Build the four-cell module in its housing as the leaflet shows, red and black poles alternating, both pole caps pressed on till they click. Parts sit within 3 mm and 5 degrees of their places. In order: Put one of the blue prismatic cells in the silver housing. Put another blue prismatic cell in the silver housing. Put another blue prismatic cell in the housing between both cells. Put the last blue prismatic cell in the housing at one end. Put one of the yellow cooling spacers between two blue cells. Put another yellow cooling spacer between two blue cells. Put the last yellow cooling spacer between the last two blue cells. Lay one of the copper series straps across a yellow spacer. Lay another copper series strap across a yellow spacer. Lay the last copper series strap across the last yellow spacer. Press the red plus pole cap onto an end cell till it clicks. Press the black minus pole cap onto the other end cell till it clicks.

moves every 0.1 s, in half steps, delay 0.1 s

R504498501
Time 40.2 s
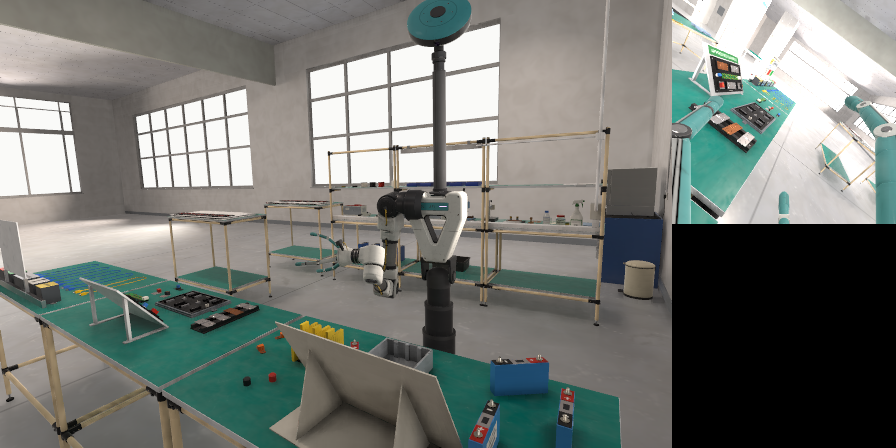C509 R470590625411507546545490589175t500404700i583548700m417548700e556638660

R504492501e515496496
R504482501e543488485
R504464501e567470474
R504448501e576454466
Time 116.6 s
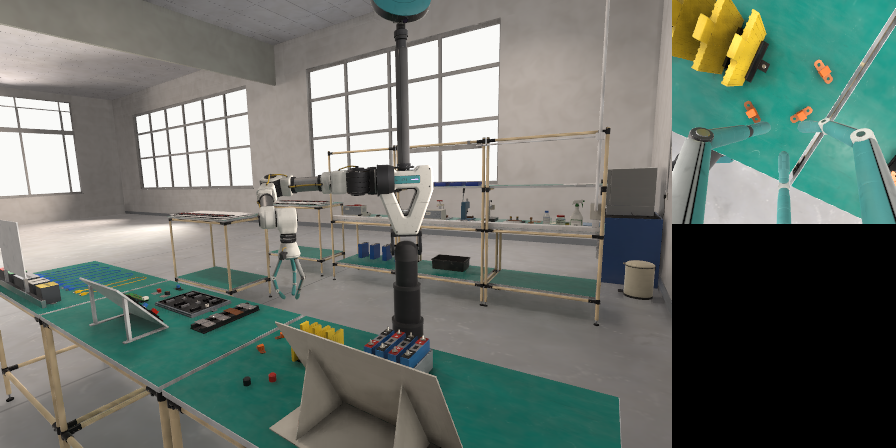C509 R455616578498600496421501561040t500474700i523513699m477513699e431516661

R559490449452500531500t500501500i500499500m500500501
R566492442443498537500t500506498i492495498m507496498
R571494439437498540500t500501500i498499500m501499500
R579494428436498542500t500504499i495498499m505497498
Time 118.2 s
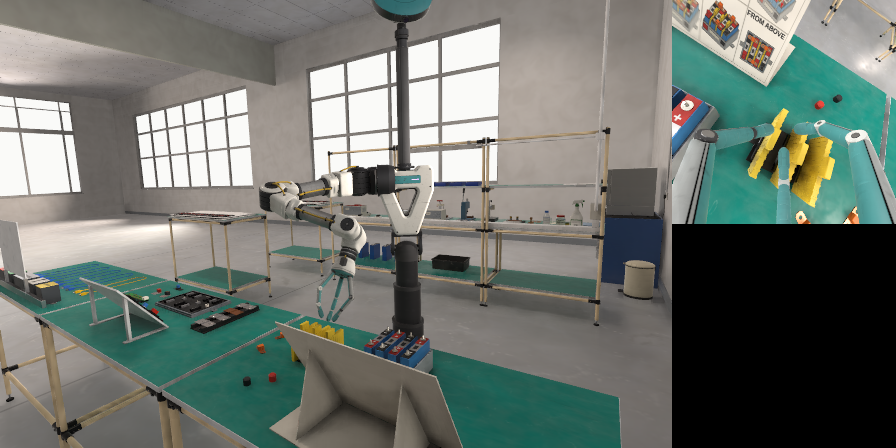C509 R490619531466582453419500559031t500478699i519511700m481511699e441523599

hold
R504518501
R504538499
R504554501
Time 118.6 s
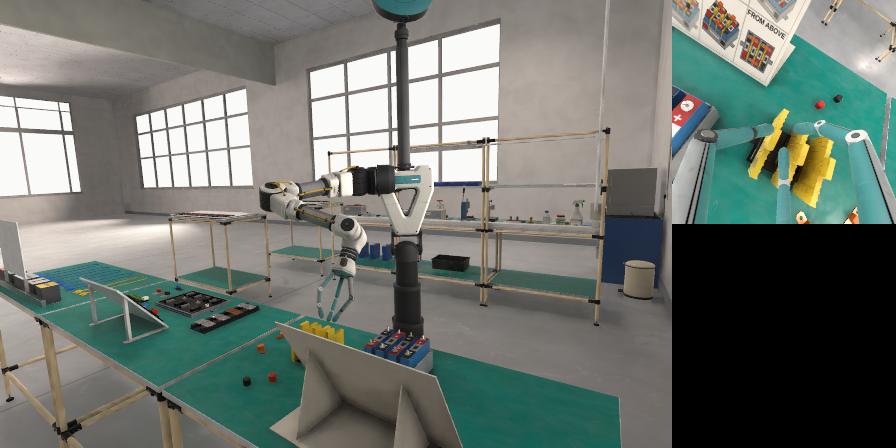C509 R490621531466582454419500559031t500478699i519511700m481511699e442524598

R504554501t500503500i497498500m502499500
R502546502t500505500i495497500m504498500e508514491
R504538503t500505500e505510493
R504522501t500505500i495497500m504498500e502508498
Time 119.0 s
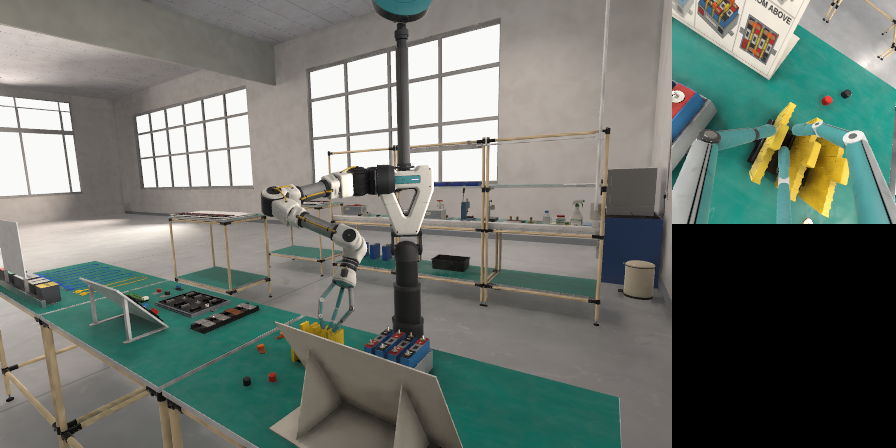C509 R491630530466582454419500559022t500483699i515509700m484509699e444528596

Rt500505500i495497500m504498500e500504502
R502502502t500505500i495497500m504498500
Rt500499500i500500499m504497500
Ri501500499m500499500
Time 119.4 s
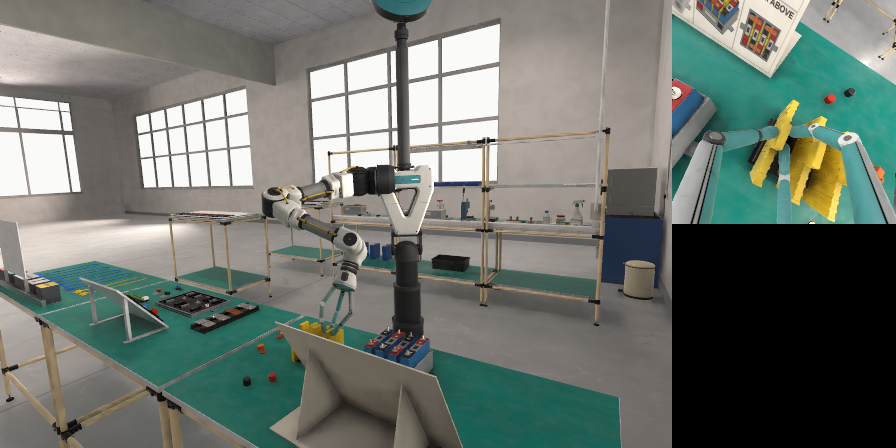C509 R491631530466582454419500559016t500484700i512508700m488507700e444528596

Rt500509497i490493496m507495497
Rt500517495i481488493m516490493
Rt500522492i475485489m523486489
R504496501t500521492i482485491m518486491
R504490501t500522492i485485492m515486492
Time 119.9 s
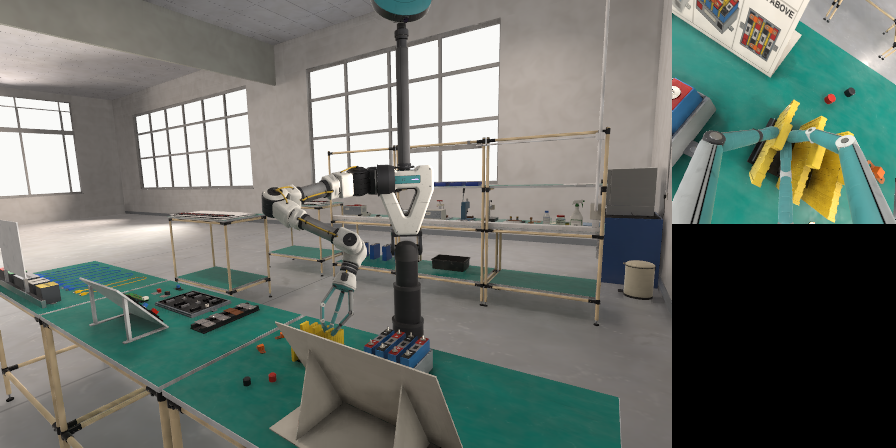C509 R490631530466582454419500559006t500487699i504506698m495506697e444528596

R504472501t500520493i486484492m515485492
R504450503m514485492
R508422501
R517400497t500521492i486483491m513484492
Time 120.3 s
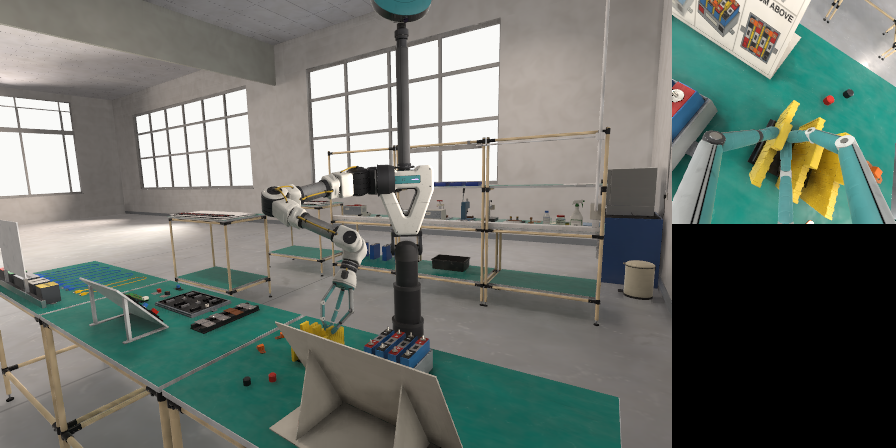C509 R491627530466582453419500559006t500487699i504506698m495506697e443526597

R547384485
R579382474i487482492e531458444
R614394462e558466408
R635412453i488482492m512484493e581470386
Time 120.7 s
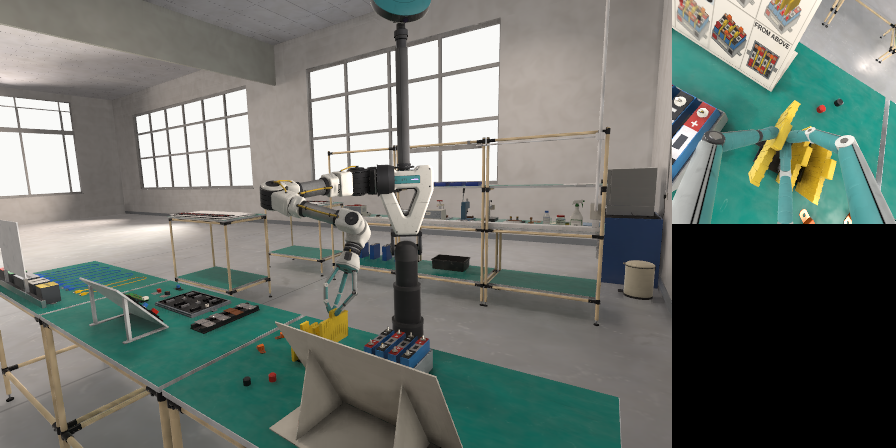C509 R500607527467582453419501559006t500486699i504506698m495506697e446520590

R648434447
R657450446
R661468447i489482492m511484493
R661484447
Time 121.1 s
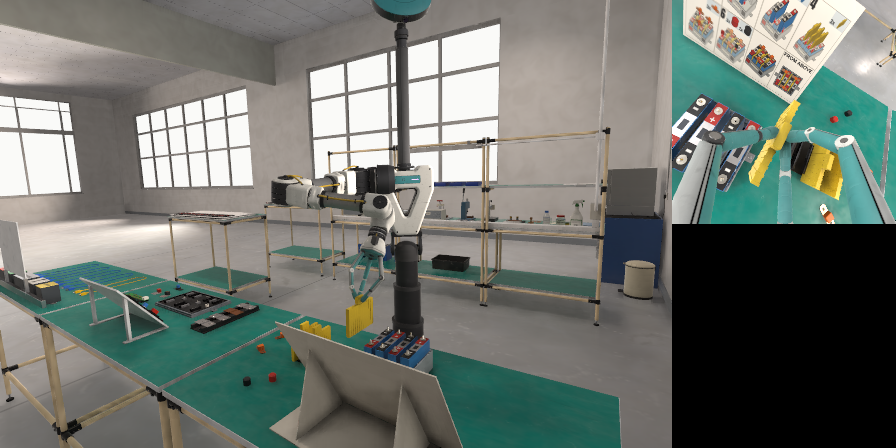C509 R521599519466582454419500559006t500486699i504505698m494505697e465518569

R652504450
R637520455500498500500i490481492m510484493
R602538468
R564546480
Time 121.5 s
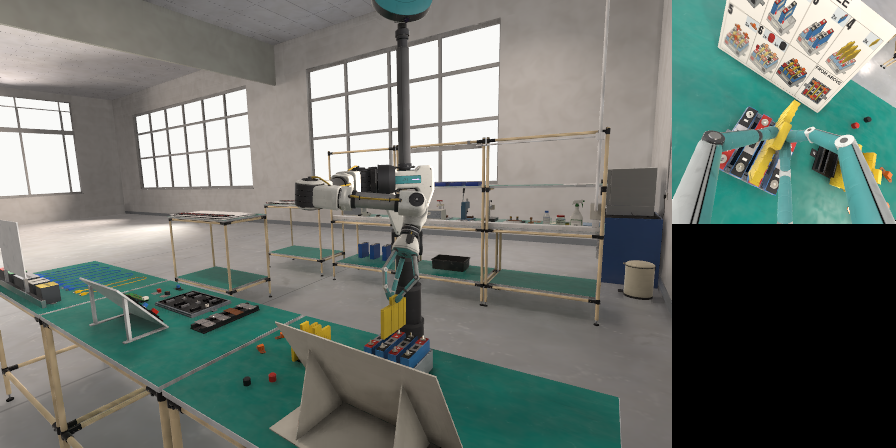C509 R545600510466582454419499559006t500486699i504505697m494505697e486522557

R530536493t500523491i491481493m509484494
hold
hold
Ri492481493
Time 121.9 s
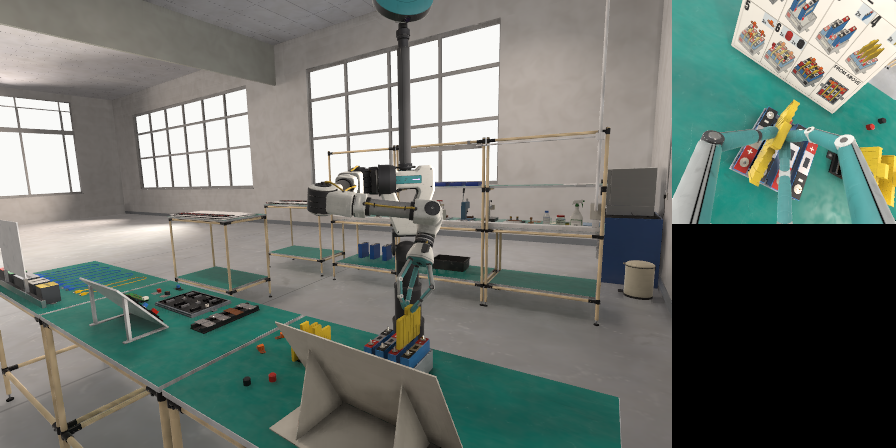C509 R550606509466582454419500559006t500485699i504505697m494504697e489525555

hold
Ri493481493m508484494
R502498500
R500498498501498496500
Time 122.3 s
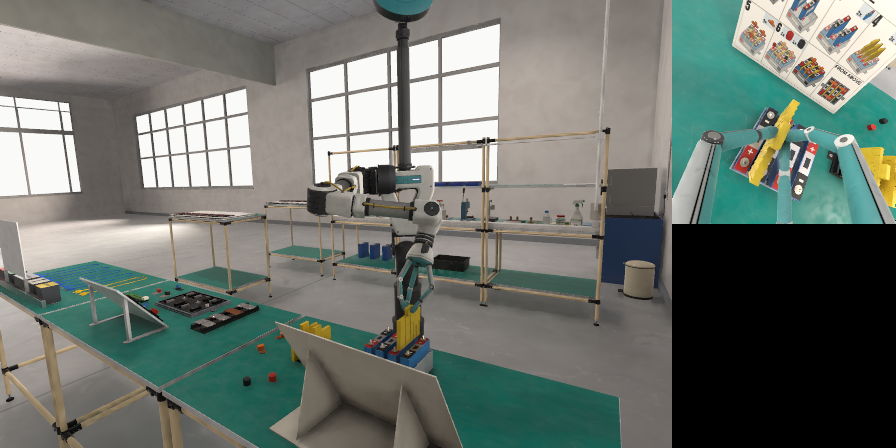C509 R550606509466582454419500559006t500485699i504504697m494504697e489525555

R499498496503496494500
R499496496505496493500
R498498498505496495500
R502502500
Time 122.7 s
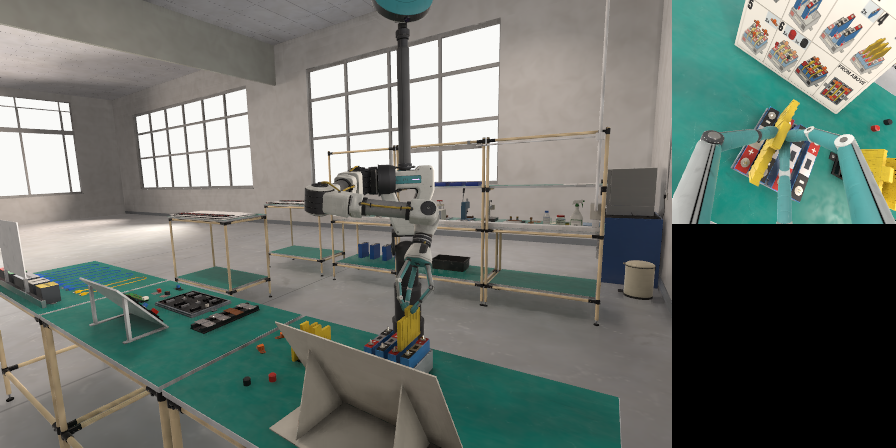C509 R550606508470584455418501557006t500485699i504504697m494504697e487525557

R502510500
R502518502
R502524502
R502530502
